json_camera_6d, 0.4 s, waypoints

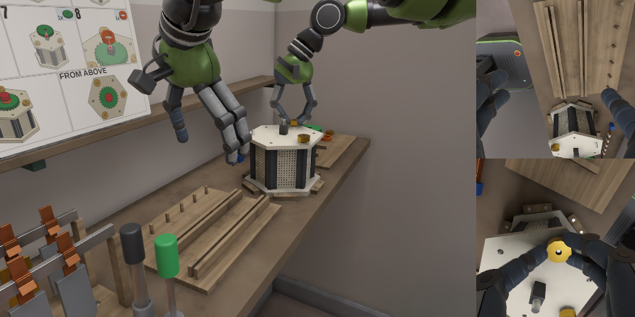R 135 -98 816, 5 93 37, 100 -4 -4, 14, tips 0 -15 144, 12 16 146, -12 17 146. L -44 -25 473, 17 85 50, -72 -23 65, 99, tips 0 59 146, 12 -58 147, -12 -57 147. Base. Camera 351, -3 -93 -36
{"right": {"position": [0.135, -0.098, 0.816], "rotation": [0.029, -0.367, 0.930, 0.998, -0.036, -0.045], "gripper": 0.014, "thumb": [0.000, -0.015, 0.144], "index": [0.012, 0.016, 0.146], "middle": [-0.012, 0.017, 0.146]}, "left": {"position": [-0.044, -0.025, 0.473], "rotation": [-0.669, 0.471, -0.574, -0.723, -0.234, 0.650], "gripper": 0.099, "thumb": [0.000, 0.059, 0.146], "index": [0.012, -0.058, 0.147], "middle": [-0.012, -0.057, 0.147]}, "base": [0.000, 0.000, 0.000]}

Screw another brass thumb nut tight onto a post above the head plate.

{"right": {"position": [0.135, -0.100, 0.816], "rotation": [-0.109, -0.361, 0.926, 0.993, -0.088, 0.083], "gripper": 0.015, "thumb": [0.000, -0.016, 0.144], "index": [0.012, 0.017, 0.146], "middle": [-0.012, 0.018, 0.146]}, "left": {"position": [-0.045, -0.025, 0.473], "rotation": [-0.669, 0.471, -0.575, -0.723, -0.234, 0.650], "gripper": 0.100, "thumb": [0.000, 0.059, 0.146], "index": [0.012, -0.058, 0.147], "middle": [-0.012, -0.058, 0.147]}, "base": [0.000, 0.000, 0.000]}
